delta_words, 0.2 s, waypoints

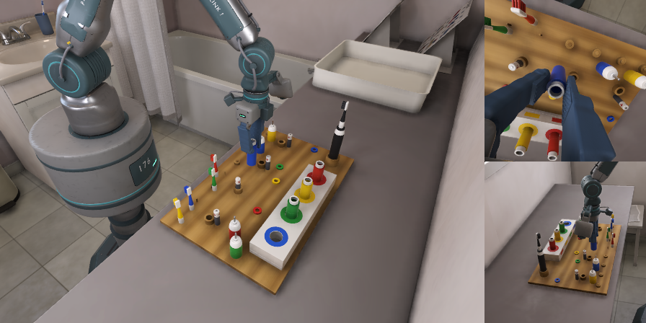R 35 505 665, 0 100 1, 56 -1 83, 25. Camera 616, 0 65 76, 100 0 0

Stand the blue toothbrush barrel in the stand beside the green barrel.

R right 11 up 13 near 54 tipaway 0 close 25
